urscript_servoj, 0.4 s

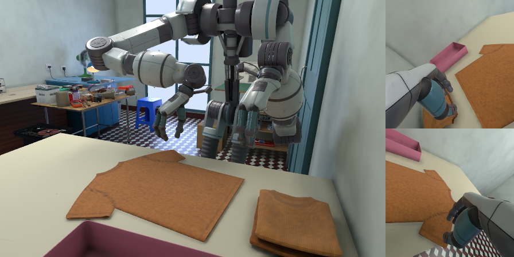R joints 79 31 -107 133 30 -109 131, 433 -38 907, 0 0 -100, 88 -47 0, 33, tips 21 32 153, 30 85 155, 6 85 154. L joints 17 14 9 132 15 -102 5, 540 311 1001, 1 1 -100, -100 -6 -1, 34, tips 21 -31 153, 30 -85 155, 6 -85 154. Torso joints 552. Base. Camera 1207 520 1245, -82 -49 -31, -52 85 3
servoj([1.3803, 0.5438, -1.8591, 2.3129, 0.5270, -1.9019, 2.2819]) # right
rq_move(185) # right
set_thumb([0.021, 0.032, 0.153]) # right
set_index([0.030, 0.085, 0.155]) # right
set_middle([0.006, 0.085, 0.154]) # right
servoj([0.3033, 0.2490, 0.1586, 2.3000, 0.2584, -1.7818, 0.0820]) # left
rq_move(181) # left
set_thumb([0.021, -0.031, 0.153]) # left
set_index([0.030, -0.085, 0.155]) # left
set_middle([0.006, -0.085, 0.154]) # left
set_torso([0.552])
set_base([0.000, 0.000, 0.0000])

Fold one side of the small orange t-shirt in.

servoj([1.3728, 0.5411, -1.8644, 2.3054, 0.5169, -1.8990, 2.2831]) # right
rq_move(183) # right
set_thumb([0.021, 0.031, 0.153]) # right
set_middle([0.006, 0.086, 0.154]) # right
servoj([0.1852, 0.2102, 0.1268, 2.3329, 0.2058, -1.6921, 0.1026]) # left
set_middle([0.006, -0.085, 0.155]) # left
